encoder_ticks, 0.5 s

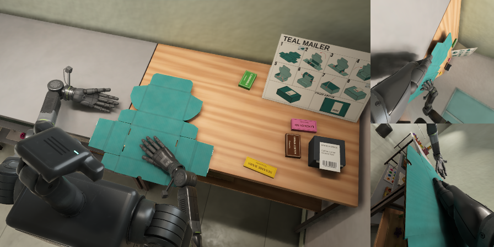R joints -10 15 -18 108 62 -41 -76, 360 -40 732, 45 31 -84, 28 84 47, 26, tips 55 105 72, 27 143 98, 5 150 105, -18 144 98, -40 123 85. L joints 39 27 -3 40 103 -103 49, 500 249 892, -24 -87 42, -41 48 77, 14, tips 56 -104 74, 25 -135 106, 4 -131 119, -13 -114 119, -40 -123 85. Torso joints 297. Base. Camera -88 -335 1969, 45 16 -88, 28 -96 -4
1936,2223,1841,3278,2749,1587,1186,26,55,105,72,27,143,98,5,150,105,-18,144,98,-40,123,85,2492,2351,2012,2505,3225,873,2611,14,56,-104,74,25,-135,106,4,-131,119,-13,-114,119,-40,-123,85,297,0,0,2048

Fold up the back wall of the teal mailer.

1924,2248,1800,3238,2890,1737,923,26,57,102,77,27,139,102,5,149,106,-17,145,98,-40,123,85,2494,2351,2012,2506,3225,873,2612,14,56,-104,74,25,-136,106,4,-130,120,-13,-114,119,-40,-123,85,296,0,0,2048
